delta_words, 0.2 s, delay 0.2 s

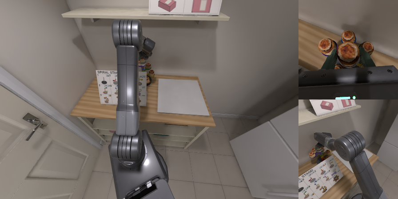R -63 464 886, -28 74 61, 91 0 41, 54. Base. Head -24 50. Camera 1578, 0 77 64, 100 0 0

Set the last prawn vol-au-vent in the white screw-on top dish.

R left 1 down 18 away 1 tipaway 0 open 15 B500500500 E500500
